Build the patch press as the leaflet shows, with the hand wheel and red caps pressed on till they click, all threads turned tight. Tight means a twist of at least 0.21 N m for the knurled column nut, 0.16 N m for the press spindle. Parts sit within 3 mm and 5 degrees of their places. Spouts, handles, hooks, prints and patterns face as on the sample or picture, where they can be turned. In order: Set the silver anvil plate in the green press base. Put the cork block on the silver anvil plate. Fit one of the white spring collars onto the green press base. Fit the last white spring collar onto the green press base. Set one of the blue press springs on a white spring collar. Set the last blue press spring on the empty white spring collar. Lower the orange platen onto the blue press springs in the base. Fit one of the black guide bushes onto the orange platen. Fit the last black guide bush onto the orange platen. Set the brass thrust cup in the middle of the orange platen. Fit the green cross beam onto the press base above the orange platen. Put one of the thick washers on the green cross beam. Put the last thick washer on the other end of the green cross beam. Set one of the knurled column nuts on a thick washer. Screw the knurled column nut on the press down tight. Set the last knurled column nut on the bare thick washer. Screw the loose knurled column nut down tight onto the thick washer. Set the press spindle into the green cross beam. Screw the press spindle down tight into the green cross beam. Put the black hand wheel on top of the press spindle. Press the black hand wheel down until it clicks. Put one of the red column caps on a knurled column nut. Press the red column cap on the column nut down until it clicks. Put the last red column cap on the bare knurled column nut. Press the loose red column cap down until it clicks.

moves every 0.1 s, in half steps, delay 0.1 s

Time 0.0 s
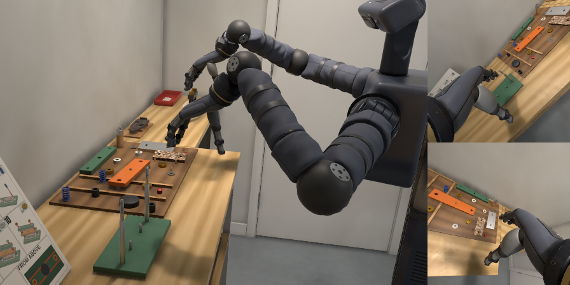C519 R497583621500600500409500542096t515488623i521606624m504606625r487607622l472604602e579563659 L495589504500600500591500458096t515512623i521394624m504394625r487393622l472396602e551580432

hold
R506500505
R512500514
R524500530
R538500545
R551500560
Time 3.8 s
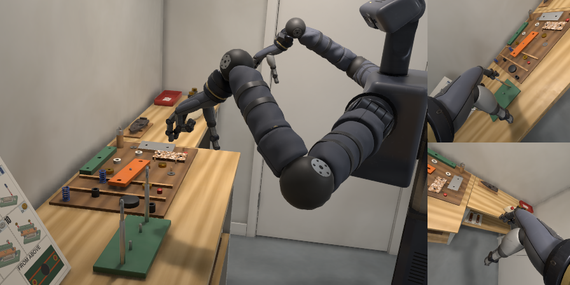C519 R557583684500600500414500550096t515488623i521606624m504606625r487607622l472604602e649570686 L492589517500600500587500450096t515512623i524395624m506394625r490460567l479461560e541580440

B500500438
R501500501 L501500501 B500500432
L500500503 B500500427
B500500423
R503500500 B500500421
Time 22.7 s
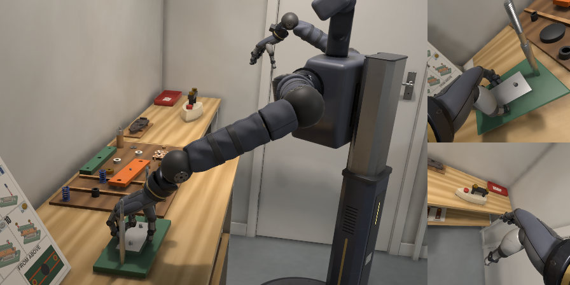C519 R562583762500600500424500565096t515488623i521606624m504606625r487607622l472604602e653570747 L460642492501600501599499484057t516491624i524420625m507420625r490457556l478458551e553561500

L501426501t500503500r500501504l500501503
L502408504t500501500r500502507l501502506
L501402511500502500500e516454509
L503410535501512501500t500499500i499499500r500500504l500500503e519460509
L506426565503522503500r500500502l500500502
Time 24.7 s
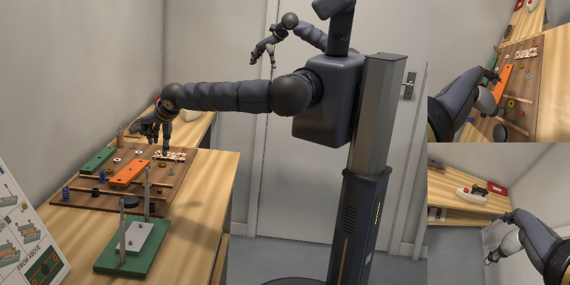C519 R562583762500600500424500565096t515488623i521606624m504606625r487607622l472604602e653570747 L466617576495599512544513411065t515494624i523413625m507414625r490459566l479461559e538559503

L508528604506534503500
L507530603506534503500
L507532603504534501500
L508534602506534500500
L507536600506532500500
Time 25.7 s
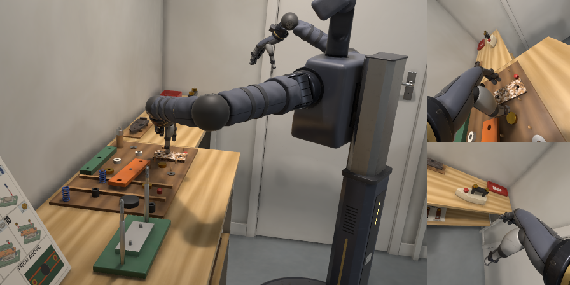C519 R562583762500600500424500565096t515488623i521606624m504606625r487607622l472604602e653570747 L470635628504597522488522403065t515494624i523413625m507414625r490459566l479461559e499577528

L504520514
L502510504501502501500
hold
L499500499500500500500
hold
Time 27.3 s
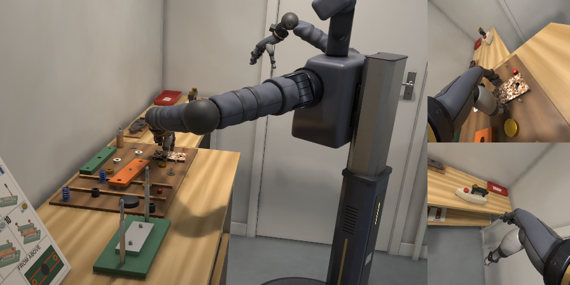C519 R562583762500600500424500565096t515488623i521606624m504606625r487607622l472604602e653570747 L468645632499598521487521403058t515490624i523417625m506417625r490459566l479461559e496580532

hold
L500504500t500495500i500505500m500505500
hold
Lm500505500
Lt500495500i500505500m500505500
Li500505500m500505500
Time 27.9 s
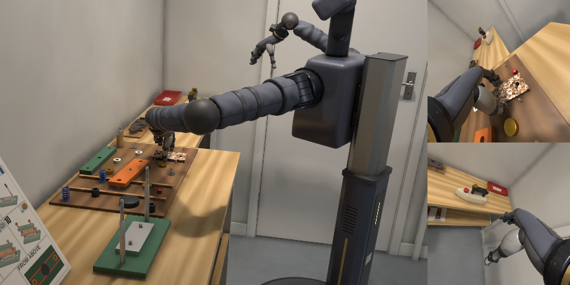C519 R562583762500600500424500565096t515488623i521606624m504606625r487607622l472604602e653570747 L468645632499598521487521403050t515487624i523422625m506422625r490459566l479461559e496580532

Lt500496500i500505500m500505500
Lt500501500i500502500m499500500
Lt501493499i500502499m500502499r500500499
Lt501486498i500505499m500505498r500500497l500500497
Lt502481497i499508499m500508498
L500496500t501482497i499508499r500500497l501500497
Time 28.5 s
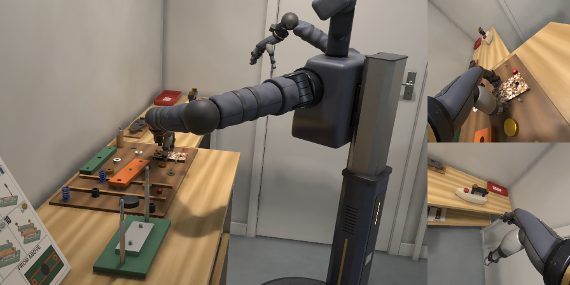C519 R562583762500600500424500565096t515488623i521606624m504606625r487607622l472604602e653570747 L468645632499598521487521403044t515484624i524426625m506425625r490460564l478461557e496580532

L500484500t501482497i499510498m500509498r500500497l501499498
L501462496500498500500l501499498
L499438486500496500500r500500497l500500498
L500422467499490499500r500500497l500500498
L497420444497482500500
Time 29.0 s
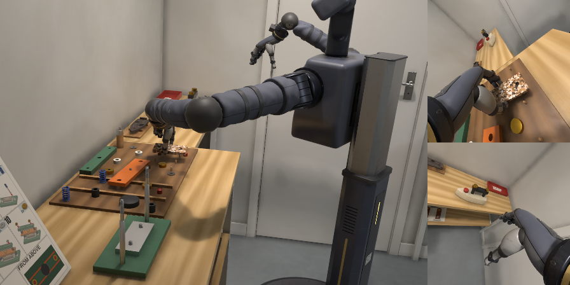C519 R562583762500600500424500565096t515488623i521606624m504606625r487607622l472604602e653570747 L468633629499598521491520403043t515484624i524426625m507426625r490460560l479460554e499576527

L497424425497476500500r500499497l500499498
L497432414497474500500
L497440408496472499500
L496446405497470497500i499509499r500499498l500499499e577478448
L495448404497470497500e580482453
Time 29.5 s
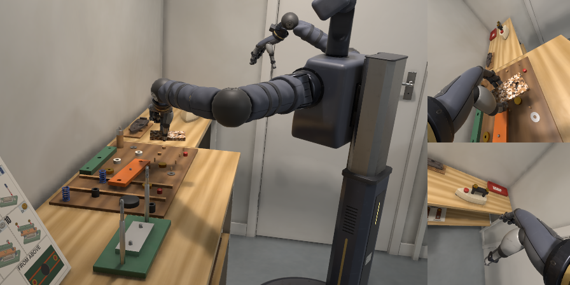C519 R562583762500600500424500565096t515488623i521606624m504606625r487607622l472604602e653570747 L467617608494598517513518402043t515484624i524426625m507426625r490459557l478459552e514568514

L495454401494470497500
L496458400494468497500
L495458401496468499500
L495462398496468499500
L493466397496468496500
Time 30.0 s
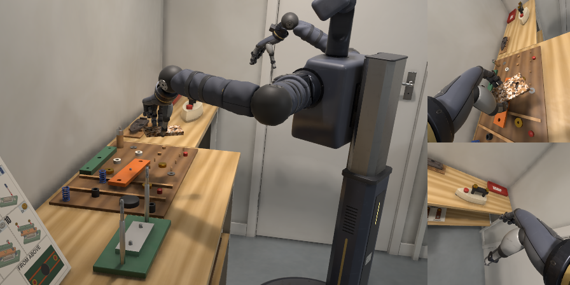C519 R562583762500600500424500565096t515488623i521606624m504606625r487607622l472604602e653570747 L465604579491599511544514411043t515484624i524426626m507426625r490458556l478458551e540562502

L493468397496468496500
L494470395496468496500
L494472395496466496500
L493474394497466497500
L494478393497466497500
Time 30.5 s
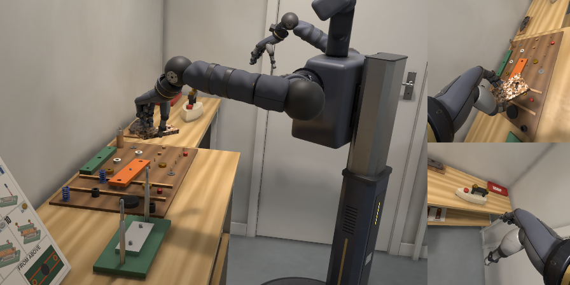C519 R562583762500600500424500565096t515488623i521606624m504606625r487607622l472604602e653570747 L463596550492600505569509428043t515484624i524426626m507426625r490458556l478458551e555557500

L494482393496466496500
L493486391496466496500
L491488393496466496500
L493494391498466496500
L494500393498466496500
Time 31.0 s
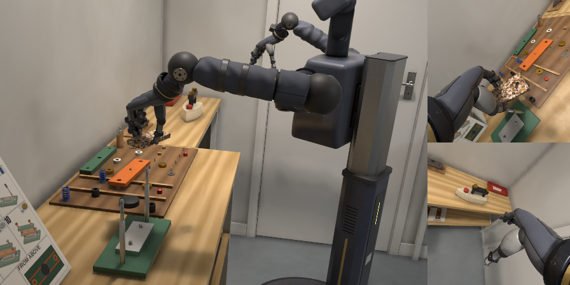C519 R562583762500600500424500565096t515488623i521606624m504606625r487607622l472604602e653570747 L462592521495600501588505453043t515484624i524426626m507426625r490458556l478458551e562554501

L494508393497466495500
L494520393497466495500
L493538403498470496500
L494558420499474499500
L496578445499482499500
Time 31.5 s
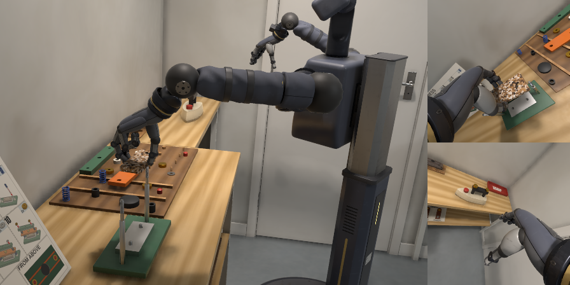C519 R562583762500600500424500565096t515488623i521606624m504606625r487607622l472604602e653570747 L460600494499600499598501481043t515484624i524426626m507426625r490458556l478458551e562555501

L497596473499492499500
L498604493
L500604500
L501594501
L500578503
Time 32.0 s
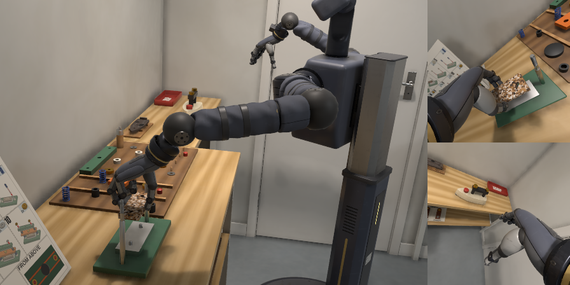C519 R562583762500600500424500565096t515488623i521606624m504606625r487607622l472604602e653570747 L460627490500600499599500484043t515484624i524426626m507426625r490458556l478458551e560564499

L499556501
L500536500
L501518499
L503506500
hold
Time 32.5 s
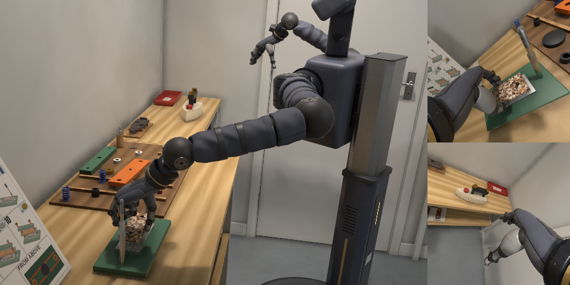C519 R562583762500600500424500565096t515488623i521606624m504606625r487607622l472604602e653570747 L460636491500600499599500484043t515484624i524426626m507426625r490458556l478458551e559568499

hold
hold
L497500500500498500500e494492500
L497504500e499490501
L497506500499496501500
L497508500
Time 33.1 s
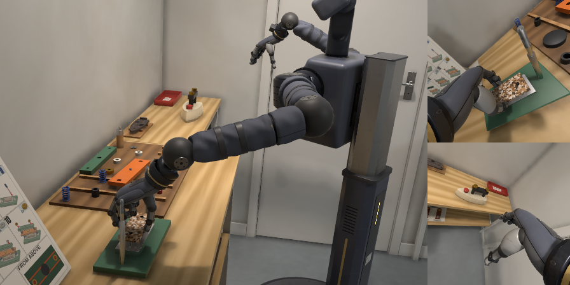C519 R562583762500600500424500565096t515488623i521606624m504606625r487607622l472604602e653570747 L460637490500600499599500485043t515484624i524426626m507426625r490458556l478458551e558566499

L497508500
L500510500
L500510500
L500510500
L500508500
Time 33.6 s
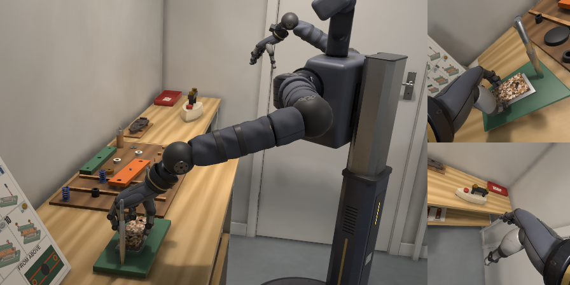C519 R562583762500600500424500565096t515488623i521606624m504606625r487607622l472604602e653570747 L459639490499600498599501486043t515484624i524426626m507426625r490458556l478458551e558567499

L500506500500498500500
L500506500
hold
Lt503482497i499509498r500499500
hold
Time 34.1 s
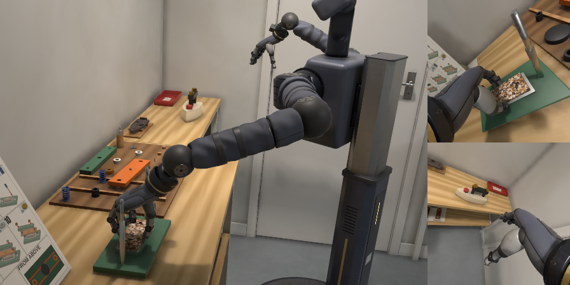C519 R562583762500600500424500565096t515488623i521606624m504606625r487607622l472604602e653570747 L459641491499600498599501487043t515484624i523426625m507426625r490457556l478458551e557568499

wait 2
L500500500t501486499i499507499m499506499
L500498500t500495500i500502500m500502500
Lt500501500i500499500m500499500
L500498500t500502500i500498500m500498500
L500492500t500503500i500497500m500497500
L500486500t500504500i500496500m500496500
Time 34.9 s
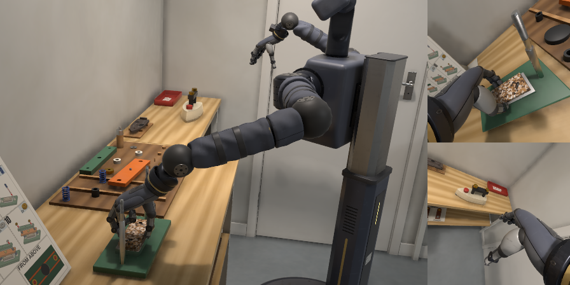C519 R562583762500600500424500565096t515488623i521606624m504606625r487607622l472604602e653570747 L459640491499600498599501487047t515487625i523424626m506424625r490457556l478458551e558567499

L500486500t500504500i500493500m500494500r500501502l501502502
L500488500t500502500m500495500r500502506l500501503
Lr500501504l501502506
Lt500499500r500501503
Lr500500502l500500503
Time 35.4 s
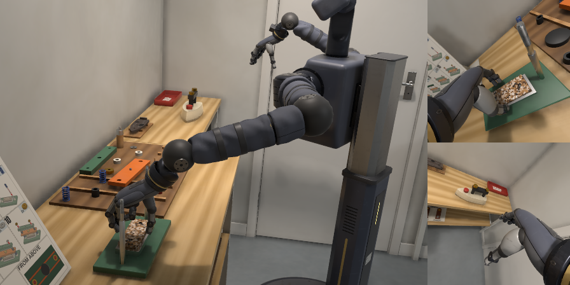C519 R562583762500600500424500565096t515488623i521606624m504606625r487607622l472604602e653570747 L459637490499600498599501487057t515490625i523417626m507418625r490459561l479461557e558566499

Ll500500502
Lr500500502
Lt500503500i499496500m499504498r500500502
Lt500509501i497489501m498518489
Lt500517500i494482500m499532472r500500502l500500501
Lt500519499i493482498m500533460
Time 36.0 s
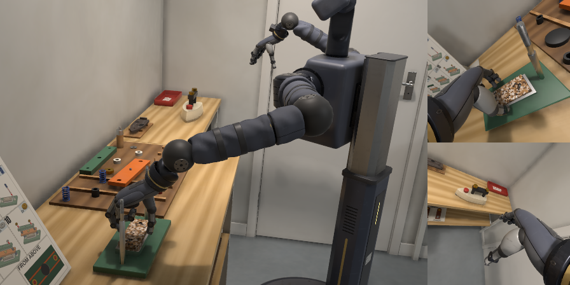C519 R562583762500600500424500565096t515488623i521606624m504606625r487607622l472604602e653570747 L459637490499600498599501487060t515495625i522409626m505430619r490459564l479461559e558566499

Lt500514498m503520462
Lr500501501
Li499498499m500501491
Lm500500497
L500498500t500497501i499504501
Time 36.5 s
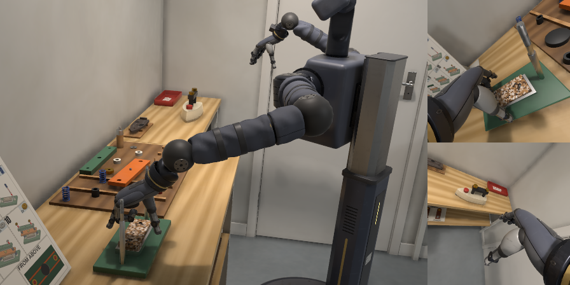C519 R562583762500600500424500565096t515488623i521606624m504606625r487607622l472604602e653570747 L459637490499600498599501487070t515512623i515396624m506456576r490460566l478461559e558566499

L500486500t500488501i499511501
L500470500t500484501i500512500
L501444501
L501420501t500490499i500509499
L501400499t500487500i500512500
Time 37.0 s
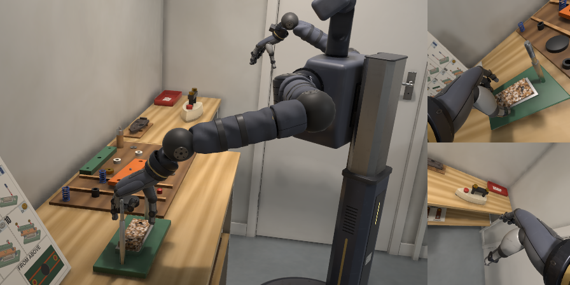C519 R562583762500600500424500565096t515488623i521606624m504606625r487607622l472604602e653570747 L459626491499600498599501487046t515495624i515411625m506456575r490460566l478461559e560562499

L500392500t500486500i500513500
L499392510501502501500t500495500i500503500m500500499
L498400523503504500500t501491499i501507499m500500497r500499498l501500498
L493422553504508498500t500498500i500503500m500500499r499500500l501500500
L487446583506510500500m500500501
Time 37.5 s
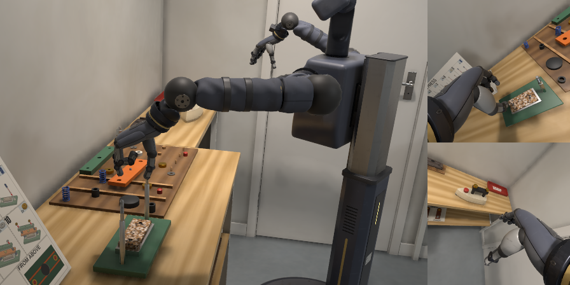C519 R562583762500600500424500565096t515488623i521606624m504606625r487607622l472604602e653570747 L459601494499600499599501485027t515482624i515424625m506456573r490460565l479461559e562555501

L486472603507512498500t500498500i500504500m500500501r500500501
L487490610507514498500t501490499i501511499m500500498r500499498l500500498
L488502613507516498500t500497500i500503500m499500500r500499500l500501500e476484506
L486508611508516497500t500503501i500496501m500500501r500500501l500500501e472490504
L486516611508514497500i499493501
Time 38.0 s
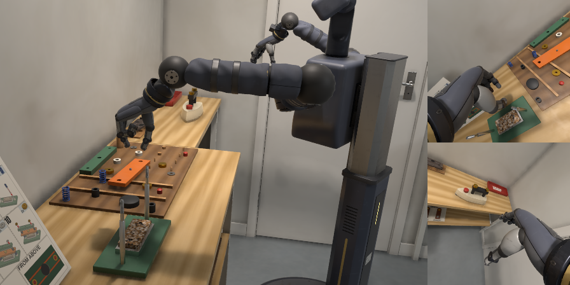C519 R562583762500600500424500565096t515488623i521606624m504606625r487607622l472604602e653570747 L455597525501600505596500472019t515477624i516429625m506457573r490459565l479461559e556549502

L486520611508514500500t500504500
L487524610507514498500
L486526608508514497500
L486528608508514497500
L486530608507514498500
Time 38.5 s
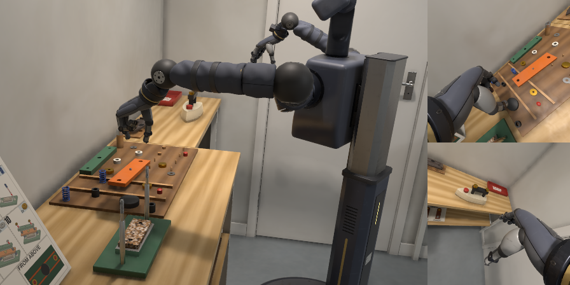C519 R562583762500600500424500565096t515488623i521606624m504606625r487607622l472604602e653570747 L452602552505599511592500461025t515481624i515425626m506456574r490460566l479461560e546549503

L487532607507514498500
L487534607508514497500
L487536607507514495500
L487538607505514497500
L486540606505514497500
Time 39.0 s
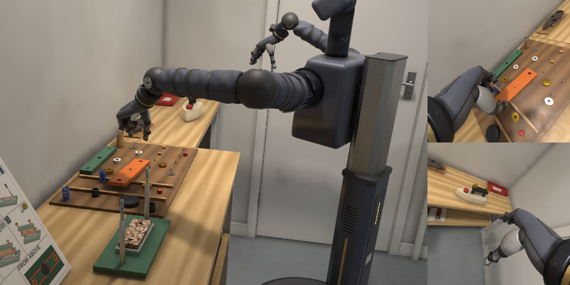C519 R562583762500600500424500565096t515488623i521606624m504606625r487607622l472604602e653570747 L449613585510598516585500448025t515481624i515425626m506456574r490460566l479461560e523557510

L487540604505512497500
L487542604505512497500
L487544604505514497500
L486546603505514497500
L487548601505512497500
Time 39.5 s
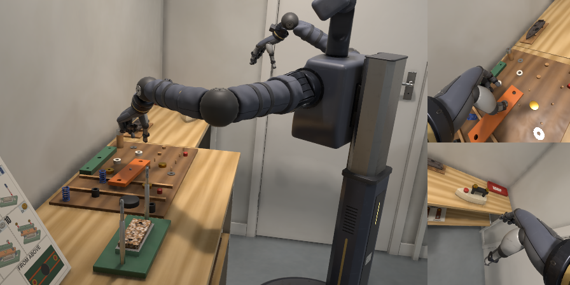C519 R562583762500600500424500565096t515488623i521606624m504606625r487607622l472604602e653570747 L445624613516597519578500437025t515481624i515425626m506456574r490460566l479461560e503574523

L488550597505512497500
L489550593505512497500
L491548576505510497500
L495542557504506498500
L496532534
